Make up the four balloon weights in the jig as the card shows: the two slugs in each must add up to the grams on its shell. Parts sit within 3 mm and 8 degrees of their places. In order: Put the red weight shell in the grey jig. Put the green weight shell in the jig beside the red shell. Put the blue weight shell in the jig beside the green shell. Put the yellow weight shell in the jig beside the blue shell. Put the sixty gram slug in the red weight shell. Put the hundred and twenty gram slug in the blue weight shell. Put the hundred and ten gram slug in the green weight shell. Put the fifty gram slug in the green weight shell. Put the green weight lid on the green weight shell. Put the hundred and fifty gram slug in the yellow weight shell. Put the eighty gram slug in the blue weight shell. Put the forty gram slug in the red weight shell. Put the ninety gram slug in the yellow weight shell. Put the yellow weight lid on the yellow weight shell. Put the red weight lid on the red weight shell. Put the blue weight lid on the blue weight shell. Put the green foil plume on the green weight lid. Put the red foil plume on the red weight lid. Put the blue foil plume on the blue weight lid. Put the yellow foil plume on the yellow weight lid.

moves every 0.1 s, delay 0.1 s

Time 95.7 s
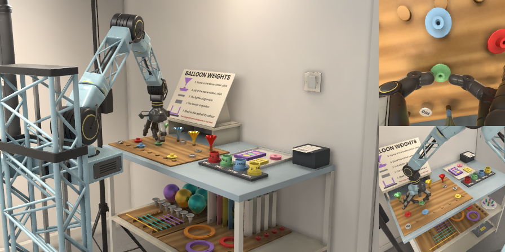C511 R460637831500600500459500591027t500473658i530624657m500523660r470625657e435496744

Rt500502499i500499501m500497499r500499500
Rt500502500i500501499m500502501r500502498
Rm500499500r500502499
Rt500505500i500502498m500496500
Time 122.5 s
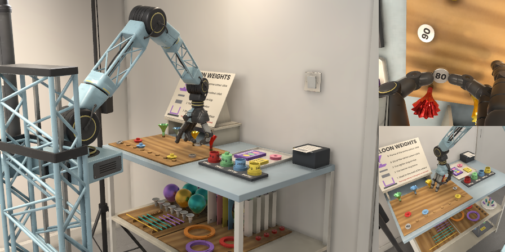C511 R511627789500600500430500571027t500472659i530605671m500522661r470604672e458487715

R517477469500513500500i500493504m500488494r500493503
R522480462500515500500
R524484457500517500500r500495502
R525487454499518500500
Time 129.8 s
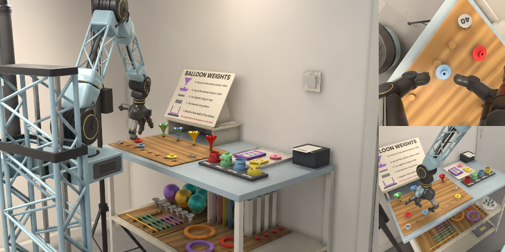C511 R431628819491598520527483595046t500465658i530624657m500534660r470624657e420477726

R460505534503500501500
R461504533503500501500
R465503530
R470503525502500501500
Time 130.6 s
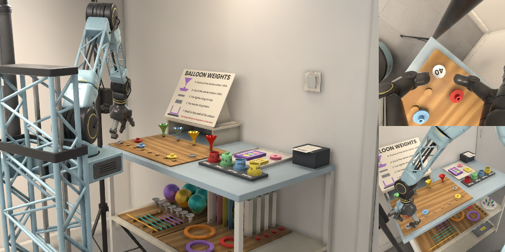C511 R408630839489597524527480594046t500465658i530624657m500534660r470624657e411484739

hold
hold
R502508500500497499500
R503516501499494498500
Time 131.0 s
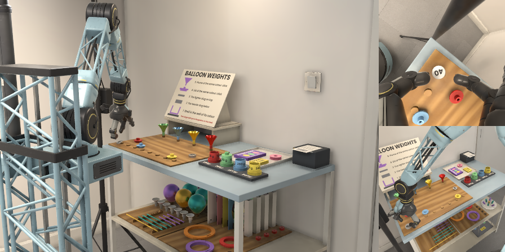C511 R408631839489596524525479595046t500465658i530624657m500534660r470624657e411485739

R502520502498494498500
R502518501498496499500
R501513500499498500500
R501509500500499500500
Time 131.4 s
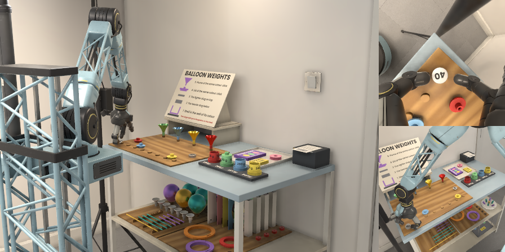C511 R409639840489597521519482597046t500465658i530624657m500534660r470624657e413489745

R500504500
R500501500
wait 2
Rt500505500m500497500
Rt500506500m500495500
Rm500495500
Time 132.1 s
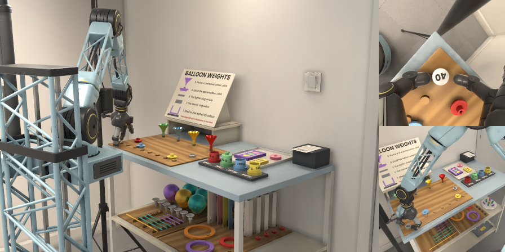C511 R409640840489597521518482597040t500468657i530624657m500531660r470624657e413490745

Rt500504500m500495500
Rm500495500
Rt500503500m500495500
Rm500495500
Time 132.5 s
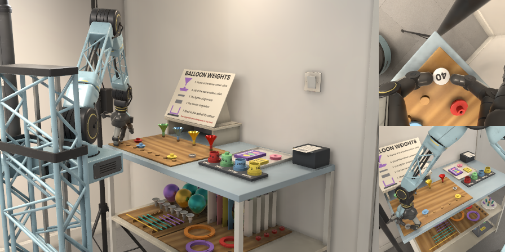C511 R409640840489597521518482597031t500471658i530624657m500525660r470624657e413490745

Rt500498500m500495500
Rt500500499i500499501m500497499r500499501
Rt500502499i500495504m500496498r500496503
Ri500494505r500495505
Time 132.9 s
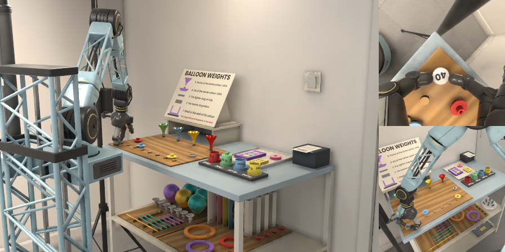C511 R409640840489597521518481597029t500471657i530623658m500523660r470623658e413490745

R500498500t500504499i500493505m500496498r500494505
R500497500i500494504m500496499r500493506
R500496500t500505499i500495504
R500494499t500505498i500496503m500494498
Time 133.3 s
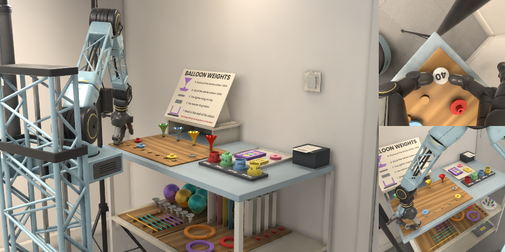C511 R409639840489597521518481597028t500472658i530615664m500523660r470616665e413489745

R501491498t500506498i500496503m500493497
R505490496i500493505m500491497r500498501e498494494
R511489492499499501500t500506497i500493504m500491496r500498502
R518489486t500507497i500492505m500490495r500497502
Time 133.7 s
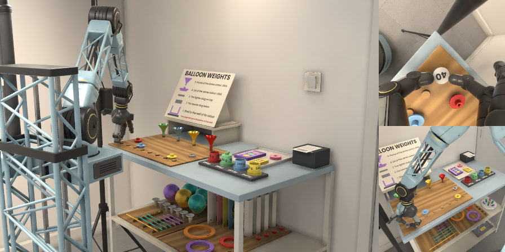C511 R411635838489597520518482597028t500472658i530609669m500523660r470612667e413487742

R526489480499499502500i500492505m500489495r500494504
R532490475498498503500
R537490472498498503500i500493504r500494503
R539491470498498503500i500493503r500496502
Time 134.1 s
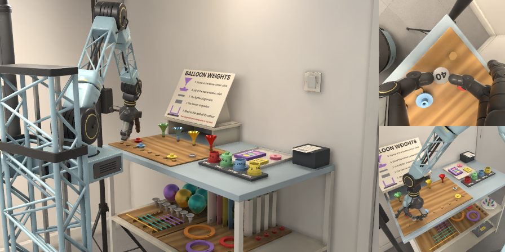C511 R424631828485597518516484597028t500472658i530601673m500523660r470606671e422482733

R539491469498498503500i500494503r500496502
R539492470498498503500r500494503
R539493470497498503500
R540494470497498503500r500495502
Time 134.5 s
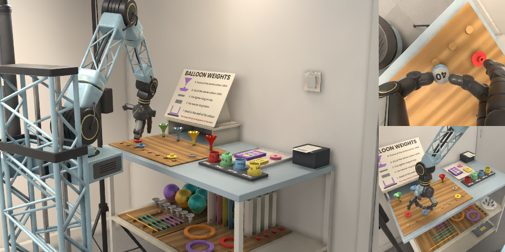C511 R441627814481597515513487598028t500472658i530595676m500523660r470600674e433479724

R540495470498498503500r500496502
R539495469498498503500r500496502
R539496470498498503500
R539497470498498503500
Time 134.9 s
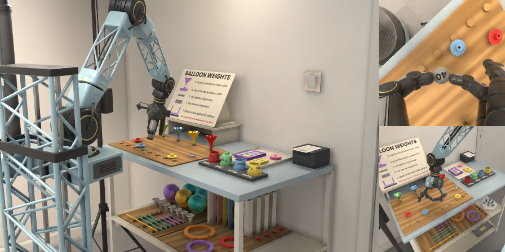C511 R458625801476596513511490599028t500472658i530595676m500523660r470595676e441478716

R540497470498498503500
R540497470498498503500
R539497470498499503500
R539498470498499503500
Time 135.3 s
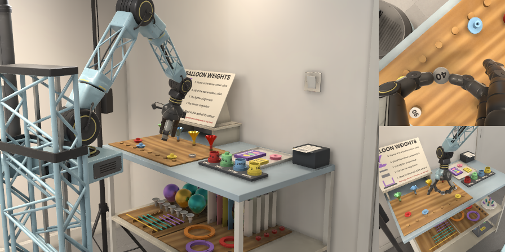C511 R475624787471595510509492599028t500472658i530595676m500523660r470595676e450479709

R539499470498498503500
R540499470498498503500
R539499469498498503500
R539499469498498503500e517508493
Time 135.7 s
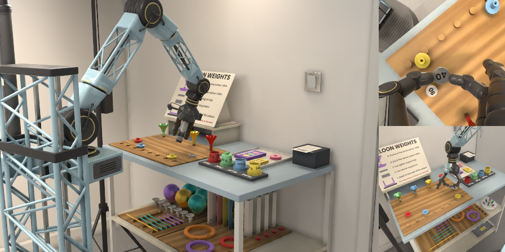C511 R492623774467594507506495600028t500472658i530595676m500523660r470595676e458481704

R539500470498498503500
R539500471498498503500
R539500470498498503500
R539500470499498503500
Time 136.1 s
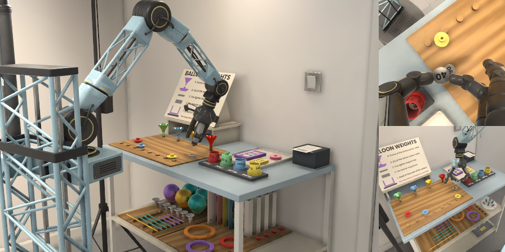C511 R509623760462592504503497600028t500472658i530595676m500523660r470595676e466486700

R538500471499498503500
R534501474498499502500
R527501479498499502500
R520500484
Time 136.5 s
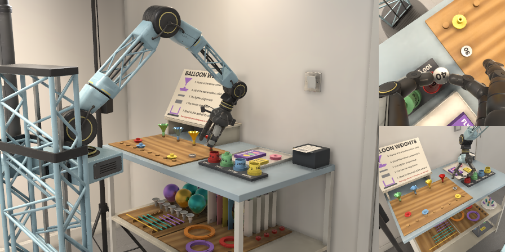C511 R523623749458591501501499600028t500472658i530595676m500523660r470595676e475491697

R513500489500499501500
R507500494
hold
hold
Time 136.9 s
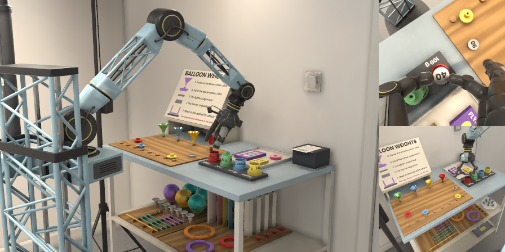C511 R527623746457590501500499600028t500472658i530595676m500523660r470595676e477493696

hold
R501506500499500499500
R501512500
R501513500499500500500
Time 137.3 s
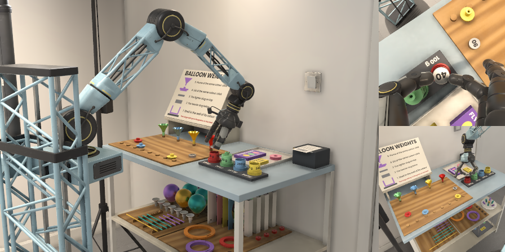C511 R527626746458591500500500600028t500472658i530595676m500523660r470595676e478494697

R500510499499500500500
R500507499
R500505500
hold
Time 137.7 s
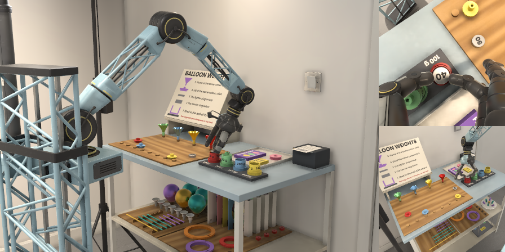C511 R527629746458591499500501600028t500472658i530595676m500523660r470595676e479495698

hold
Rt500504499m500494498
Rt500501500m500499500
Rt500499500m500501500
hold
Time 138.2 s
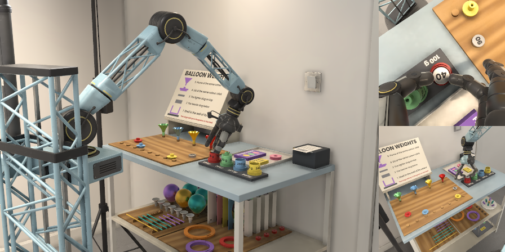C511 R527629746458591499500501600028t500472658i530595676m500523660r470595676e479495698

Rt500498500m500502500
R500502500t500497500
Rt500493501i500502499m500507501r500502499
Rt500489502i500516492m500512501r500515492
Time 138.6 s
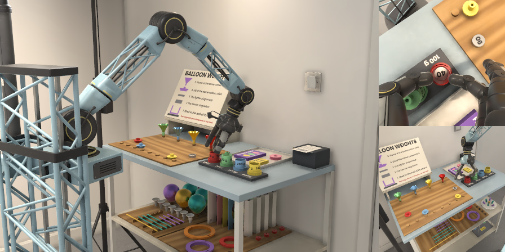C511 R527629746458591499500501600031t500470657i530595676m500524659r470595676e479495698

Rt500489502i500519489m500513501r500522487
Rt500490502i500516490m500507500r500522486
Ri500511492m500501500r500514490
Rt500499500i500512491m500498500r500509493
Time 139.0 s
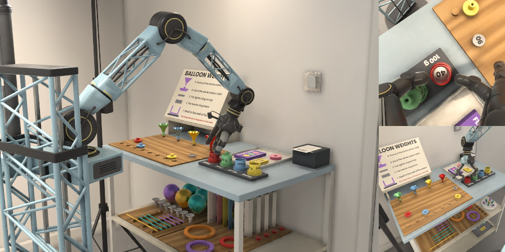C511 R527630746458591499500501600052t500460659i530615665m500535660r470619662e479496698

Rt500504499i500509492
Rt500505499i500506495r500503497
R499497500i500503497m500499500r500503497
R498491501500500499500
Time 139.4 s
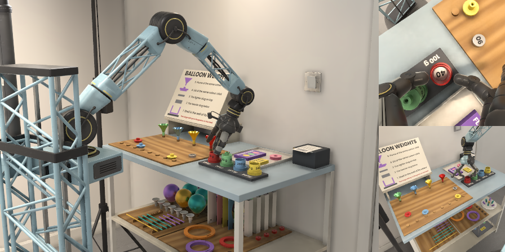C511 R527629746458591499500501600047t500463658i530625657m500533660r470621660e479495698

R494486506500500497500r500505496
R488483513500500494500t500501500i500504497
R480483520499501490500r500503497
R473483526499501487500i500504497
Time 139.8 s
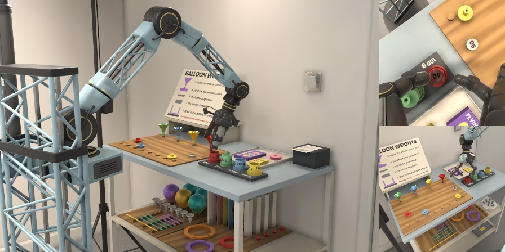C511 R522623751466594499501501600046t500464658i530624658m500533660r470625657e470488699

R469485529500501485500i500501499
R469490530500502485500
R470498529500502485500
R471507528501501486500i500502498
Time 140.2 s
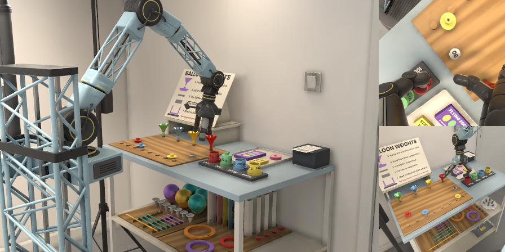C511 R510619764488599499504501600045t500465658i530623659m500533660r470625657e452478703

R476515523501501489500
R484520515500501492500
R492522508500500495500
R497520503
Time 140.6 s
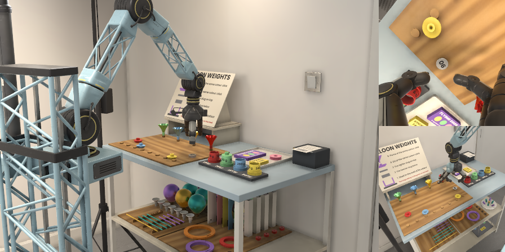C511 R503627771500600499505501600045t500465658i530623659m500533660r470625657e446478709

R499514500
R500507500
hold
hold
